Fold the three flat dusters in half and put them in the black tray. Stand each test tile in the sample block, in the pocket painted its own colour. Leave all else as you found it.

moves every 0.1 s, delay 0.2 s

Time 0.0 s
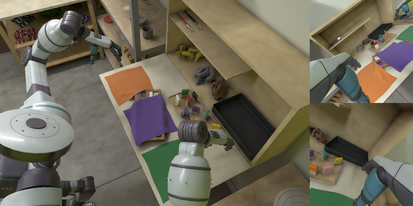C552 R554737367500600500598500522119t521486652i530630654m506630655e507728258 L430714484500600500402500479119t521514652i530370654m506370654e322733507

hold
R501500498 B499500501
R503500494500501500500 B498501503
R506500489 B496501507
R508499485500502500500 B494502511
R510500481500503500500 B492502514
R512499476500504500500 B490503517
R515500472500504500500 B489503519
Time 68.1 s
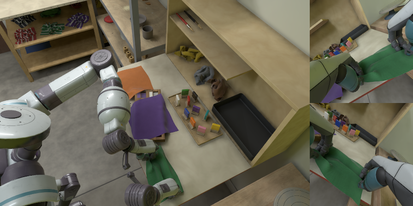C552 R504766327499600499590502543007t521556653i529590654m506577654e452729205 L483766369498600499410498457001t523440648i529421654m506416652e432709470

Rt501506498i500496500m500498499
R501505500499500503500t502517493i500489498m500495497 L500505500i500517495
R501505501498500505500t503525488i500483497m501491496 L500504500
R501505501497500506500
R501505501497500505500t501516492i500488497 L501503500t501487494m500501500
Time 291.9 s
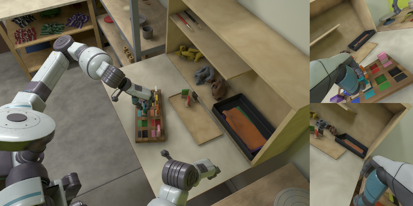C552 R536735334500600500591500542074t521510653i530605654m505606655e470716221 L480750432505600500400505493007t521456653i530429655m505428654e372719513

hold
L501500500
L501501499500501500500e499496500
L501502499500502500500e499498500
L500501500500503500500
L500502500
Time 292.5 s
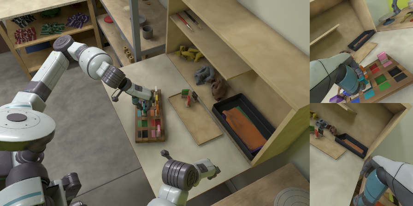C552 R536735334500600500591500542074t521510653i530605654m505606655e470715221 L480750432505600500400505494007t521456653i530429655m505428654e372719513

L500502500
L500503500
L500504500
L500504500
L500504500
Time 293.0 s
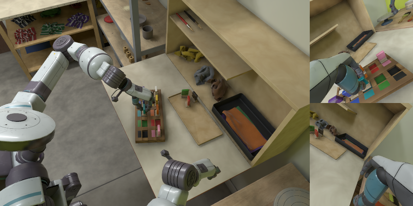C552 R536735334500600500591500542074t521510653i530605654m505606655e470715221 L480751432505600500400505496007t521456653i530429655m505428654e372719513

L500503500
L500503500
hold
hold
hold
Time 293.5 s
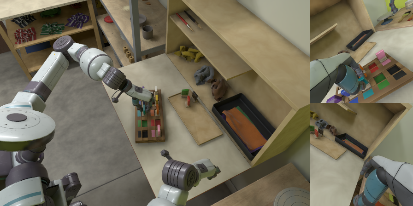C552 R536735334500600500591500542074t521510653i530605654m505606655e470715221 L480753432505600500400505496007t521456653i530429655m505428654e372720513

Lt501492498i500506498m500503499
Lt500497499i500502499m500501499
Lt500501500i500499500m500499500
hold
Lt500501500i500499500m500499500
Li500499500m500499500
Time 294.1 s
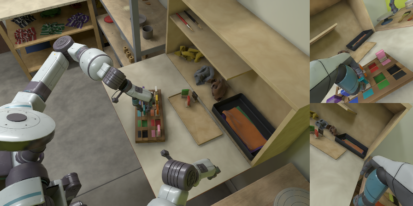C552 R536735334500600500591500542074t521510653i530605654m505606655e470715221 L480753432505600500400505496010t521458653i530428655m505427655e372720513

Lt500503500i500497500m500497500
Li500497500m500497500
Li500497500m500497500
hold
hold
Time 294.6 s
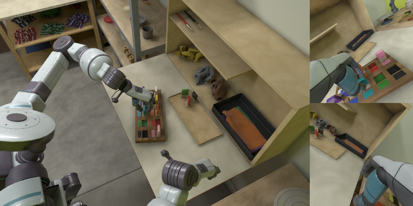C552 R536735334500600500591500542074t521510653i530605654m505606655e470715221 L480752432505600500400505496016t521461653i530424655m505424655e372720513

hold
L500494500
L500488500
L500483500
L501481500
L507480502
L514482505e508488496
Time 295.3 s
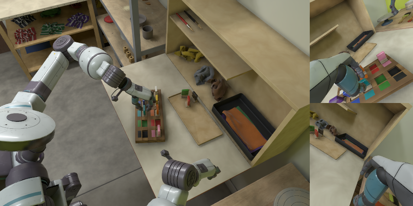C552 R536735334500600500591500542074t521510653i530605654m505606655e470715221 L480749432505600500400505496017t521461653i530423655m505423655e372719513

L521490508500497500500
L525496510500494500500
L530500512500493500500
L534500514500493500500
L538501515501493499500e521498492
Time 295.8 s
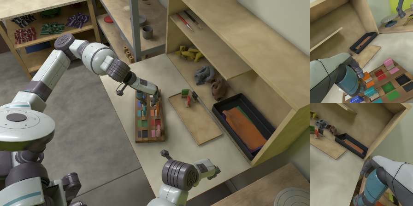C552 R536735334500600500591500542074t521510653i530605654m505606655e470715221 L488742435505600500400505493017t521461653i530423655m505423655e377715511

L540501516501493499500e523497490
L542501516501493499500e526498488
L544500517500493499500e527499487
L545501518500493499500e528500486
L545501518501493499500e527497485
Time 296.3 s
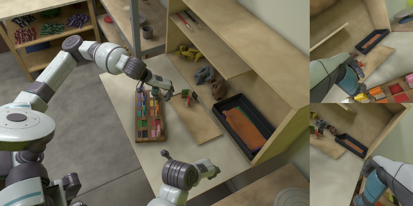C552 R536735334500600500591500542074t521510653i530605654m505606655e470715221 L506742442505600500402505481017t521461653i530423655m505423655e389714506

L544501517501493499500
L542500516501493499500
L540502516501493499500
L538501515501493499500
L534502513501493499500e521497484
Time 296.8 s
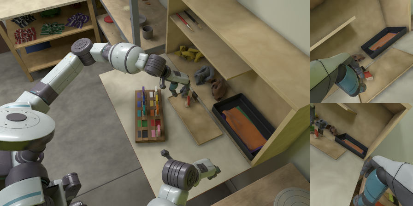C552 R536735334500600500591500542074t521510653i530605654m505606655e470715221 L528743451504600501405504469018t521461653i530423655m505423655e403714498

L529502511500493499500e519496485
L524501509500493499500
L519501507501494499500
L514505505501496499500
L510509504
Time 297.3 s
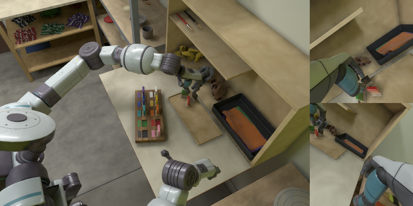C552 R536735334500600500591500542074t521510653i530605654m505606655e470716221 L545744457504600501409504458018t521461653i530423655m505423655e414713490

L507512504
L506512503
L503509501
hold
L500500499
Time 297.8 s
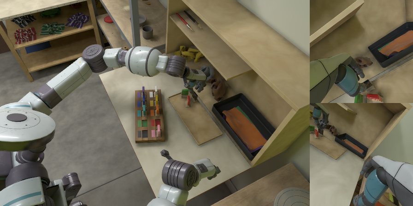C552 R536735334500600500591500542074t521510653i530605654m505606655e470716221 L550748459504600502411505455018t521461653i530423655m505423655e417715487

hold
hold
L501503500
L501505500
L502507500
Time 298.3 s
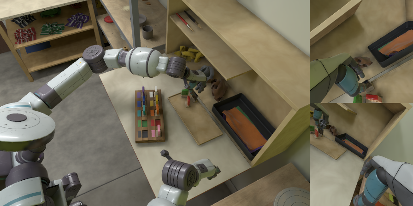C552 R536735334500600500591500542074t521510653i530605654m505606655e470716221 L550749459505600502411505455018t521461653i530423655m505423655e418716487

L502508500
L501510500
L500511500e499501501
L500511500
L500509500
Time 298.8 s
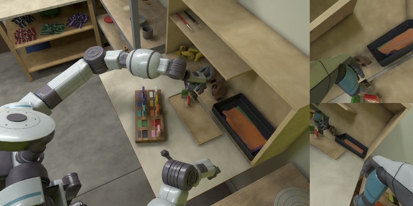C552 R536735334500600500591500542074t521510653i530605654m505606655e470716221 L551752459505600502411505455018t521461653i530423655m505423655e418717487

hold
hold
hold
Lt500496500i500504500m500504500
Lt500494500i500506500m500505500
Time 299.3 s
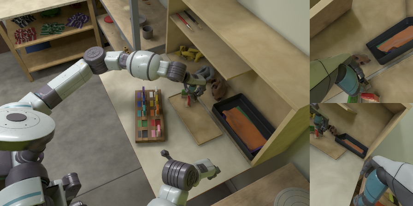C552 R536735334500600500591500542074t521510653i530605654m505606655e470715221 L551756459505600502411505455018t521461653i530423655m505423655e418718488

Li500506500m500505500
Lt500495500i500506500m500506500
Lt500498499i500502499m501501499
Lt501494498i500504498m501501499
Lt501489496i500506497m501502498
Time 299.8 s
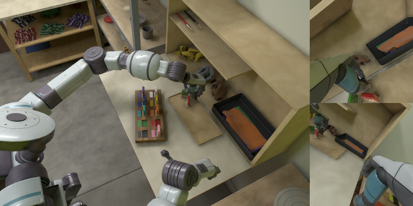C552 R536735334500600500591500542074t521510653i530605654m505606655e470715221 L551755459505600502411505455009t521458654i530429656m505429655e418718488

Lt502487496i499508497m500504498
hold
hold
L500493500
L500485500
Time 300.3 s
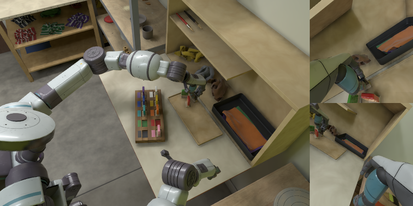C552 R536735334500600500591500542074t521510653i530605654m505606655e470715221 L551756459505600502411505455007t521456653i529429654m506428654e418718488

L500477500
L499476499
L498474499
L497473497e499486498
L495475496e497484499
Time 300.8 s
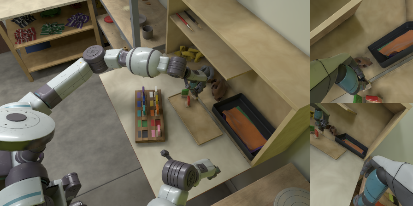C552 R536735334500600500591500542074t521510653i530605654m505606655e470715221 L551747459505600502411505455007t521456653i529429654m506428654e418715487

L492481494e497487500
L490486492500502500500e493494504
L486494488500504500500e491498507
L481498484500506500500
L476497479500506500500
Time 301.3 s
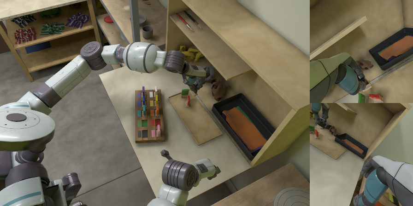C552 R536735334500600500591500542074t521510653i530605654m505606655e470715221 L547737456505600502410505456007t521456653i529429654m506428654e417709487

L471497476500506501500
L468497472500506501500
L464498469499506501500e484499512
L461498466499506500500e484497511
L459498465500506501500e485497510
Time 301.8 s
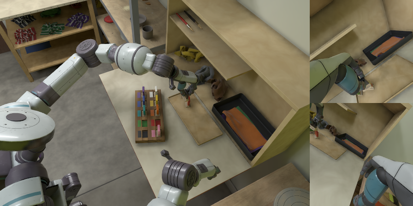C552 R536735334500600500591500542074t521510653i530605654m505606655e470715221 L534736444505600502406506466007t521456653i529429654m506428654e410710492

L458496463500506501500e487496508
L457499463499505501500e487496508
L458498463499506501500e489495506
L459498464499506501500e492496504
L460499465500506501500e495496502
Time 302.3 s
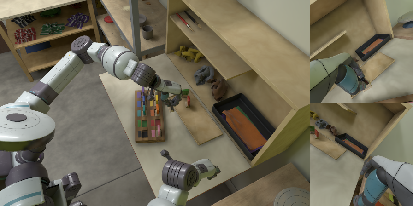C552 R536735334500600500591500542074t521510653i530605654m505606655e470715221 L513735427506600502403506475007t521456653i529429654m506428654e403708497

L463499467500506501500e495495502
L466499470499506501500e496495501
L470499473499506501500
L473499477499506501500
L479500482500506501500
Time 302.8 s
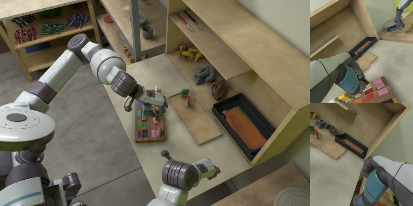C552 R536735334500600500591500542074t521510653i530605654m505606655e470715221 L494735410506600501401506485007t521456653i529429654m506428654e399706499

L484500486500505501500
L489503490
L492507493
L494514495e500504501
L495518496e499506503
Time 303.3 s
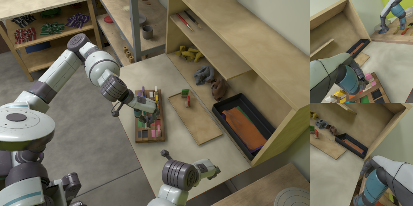C552 R536735334500600500591500542074t521510653i530605654m505606655e470715221 L485736403505600501400505493007t521456653i529429654m506428654e399706499

L495522496e500509502
L496522496e501511502
L497520496e500509503
L497516497
L498509498
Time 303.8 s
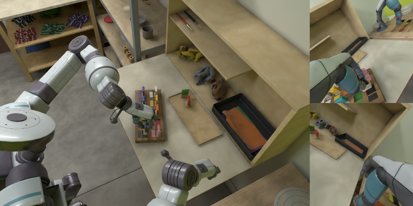C552 R536735334500600500591500542074t521510653i530605654m505606655e470715221 L482745401505600500400505493007t521456653i529429654m506428654e399710500

hold
L500500500500501500500
hold
hold
hold
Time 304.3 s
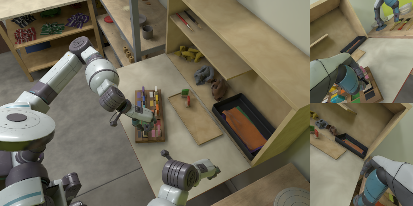C552 R536735334500600500591500542074t521510653i530605654m505606655e470715221 L482749400505600500400505494007t521456653i529429654m506428654e399712500

hold
L499501500500501500500
L499501500500502500500t501488497i500508498
L499502500
L499502500
L499503500
L500503500
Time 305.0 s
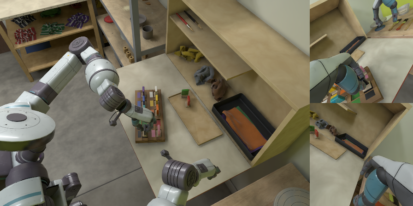C552 R536735334500600500591500542074t521510653i530605654m505606655e470715221 L481749400505600500400505495007t521456653i530429655m506428654e398712501

L500503500
L500503500
L500503500
L500503500
L500503500
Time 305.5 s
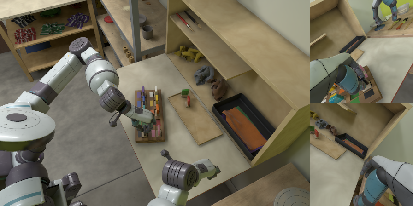C552 R536735334500600500591500542074t521510653i530605654m505606655e470715221 L481751400505600500400505495007t521456653i530429655m506428654e398713501

hold
hold
hold
Lt501491497i500506498m500503499
L500500500t500497499i500502499m500501499
Lt500501500i500499500m500499500
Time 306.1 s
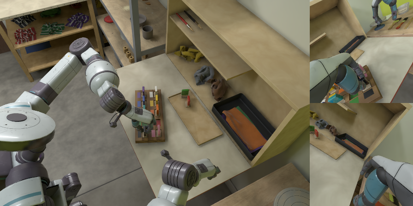C552 R536735334500600500591500542074t521510653i530605654m505606655e470715221 L481752400505600500400505495007t521456653i530429655m506428654e398714501

hold
Lt500501500i500499500m500499500
Li500499500m500499500
Lt500503500i500497500m500497500
Lt500506500i500493500m500494500
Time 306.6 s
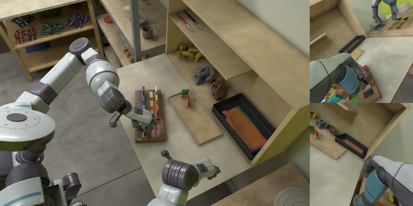C552 R536735334500600500591500542074t521510653i530605654m505606655e470715221 L481752400505600500400505495011t521458653i530427655m506426654e398714501

Lt501504500i500494500m500495500
hold
Li500499500
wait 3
L500494500
L500487500
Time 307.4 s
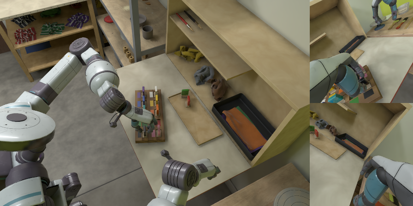C552 R536735334500600500591500542074t521510653i530605654m505606655e470715221 L481752400505600500400505495022t521463653i530421655m506421654e398714501

L500482500
L501482501
L505483505e497491501
L511485510e496491501
L517491515
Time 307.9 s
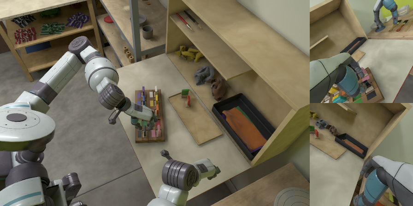C552 R536735334500600500591500542074t521510653i530605654m505606655e470715221 L482745400505600500400505495022t521463653i530421655m506421654e398711501

L521497518500501500500
L525501522
L529500525
L532500528e498504502
L534501529
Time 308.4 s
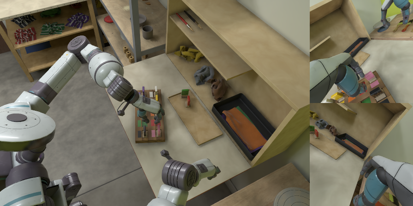C552 R536735334500600500591500542074t521510653i530605654m505606655e470716221 L491742409505600500400505496022t521463653i530421655m506421654e397711501

L536501531
L537502532500501500500
L538501533e505505498
L537501533e506504497
L536501532e507502496
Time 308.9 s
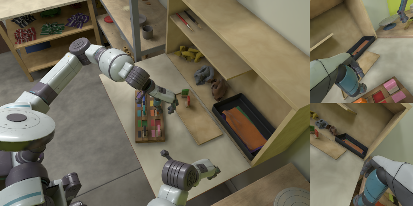C552 R536735334500600500591500542074t521510653i530605654m505606655e470716221 L509742424504600500400504497022t521463653i530421655m506421654e398714501

L535502531500501499500
L534502529
L532502527
L529501524
L524502521501500499500e509499494
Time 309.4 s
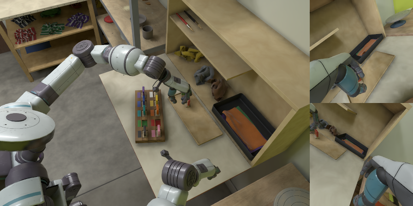C552 R536735334500600500591500542074t521510653i530605654m505606655e470715221 L527743439504600499400504498022t521463653i530421655m506421654e402716499

L519502517
L515502513501501499500
L512505510
L509509508
L506512505
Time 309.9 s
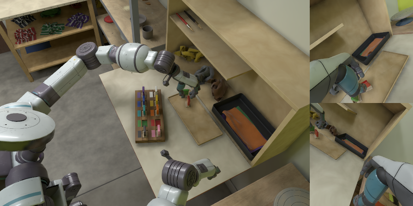C552 R536735334500600500591500542074t521510653i530605654m505606655e470715221 L538744448505600500400505499022t521463653i530421655m506421654e407717496

L504514503
L502514502
L501515501
L500516500
L500516500
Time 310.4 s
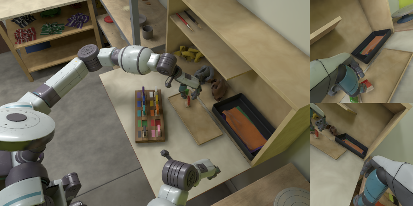C552 R536735334500600500591500542074t521510653i530605654m505606655e470715221 L540750450505600500400505499022t521463653i530421655m506421654e408721495

L500513500
L500508500e499501501
L500505500
L500501500
hold
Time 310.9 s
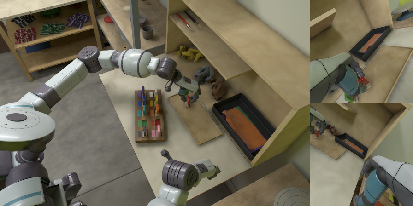C552 R536735334500600500591500542074t521510653i530605654m505606655e470715221 L540756450505600500400505499022t521463653i530421655m506421654e408724496

Lt500496500i500505500m500503500
Lt500494500i500507500m500505500
Li500507499m500505500
Lt500495500i500507499m500505500
Lt500495500i500507500m500505500
Lt500500499i500501500m500505500
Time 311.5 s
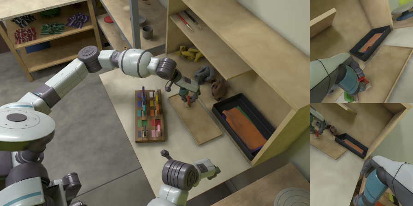C552 R536735334500600500591500542074t521510653i530605654m505606655e470715221 L540756450505600500400505499012t522458653i530427655m506425654e408724496

Lt500496498i500502498m500501499
Lt501491497i500504497m500501498
Lt501486496i500507497m500501498
hold
Lm501503499
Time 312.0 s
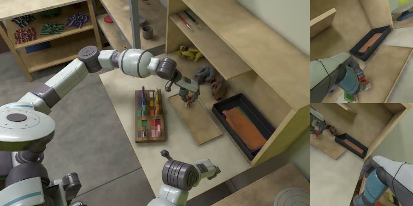C552 R536735334500600500591500542074t521510653i530605654m505606655e470715221 L540756450505600500400505499009t522457653i530429654m505428654e408724496

Li499508498
hold
hold
L500493500
L500485500
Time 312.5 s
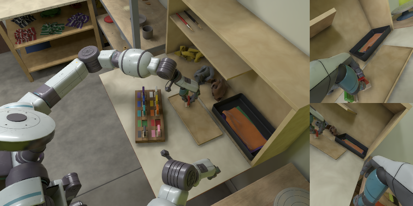C552 R536735334500600500591500542074t521510653i530605654m505606655e470715221 L540756450505600500400505499008t521456653i530429655m506427654e408724496

L500477500
L499475499
L498472499e500484498
L497473497
L495474496
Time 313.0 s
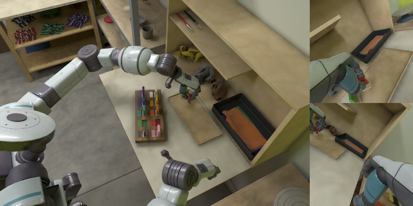C552 R536735334500600500591500542074t521510653i530605654m505606655e470715221 L540749450505600500400505499008t521456653i530429655m506427654e408721495

L493479493
L488486491500499500500
L484491487
L476494481500499500500
L470495477500499500500e487495508
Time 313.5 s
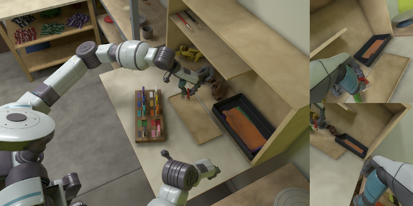C552 R536735334500600500591500542074t521510653i530605654m505606655e470715221 L537738448505600500400505499008t521456653i530429655m506427654e408715495

L465496472e486492508
L463497470500499501500e485491508
L461497468499498501500
L462497468
L464499471
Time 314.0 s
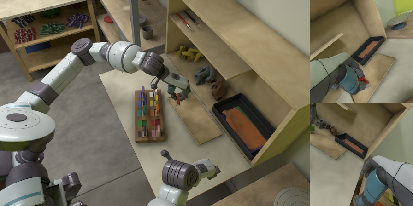C552 R536735334500600500591500542074t521510653i530605654m505606655e470716221 L522736436506600501400506497008t521456653i530429655m506427654e401712499

L467499474500499501500e493494503
L473499479e494492502
L480499483500499501500
L487503489
L491508492
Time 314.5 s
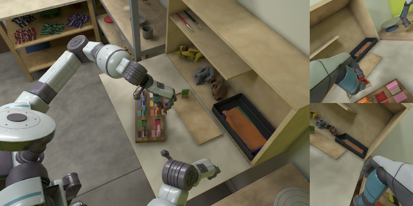C552 R536735334500600500591500542074t521510653i530605654m505606655e470716221 L505735422506600500400506495008t521456653i530429655m506427654e396710501

L494515495
L495519496
L495523496
L496523496
L496522497e498507502
